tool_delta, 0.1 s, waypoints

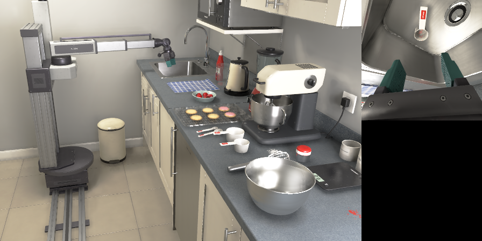R -63 691 2814, 27 95 -12, 41 0 91, 67. Base. Camera 1658, 1 39 92, 100 -2 0

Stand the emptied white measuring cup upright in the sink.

R510494492494491483504 B500501500
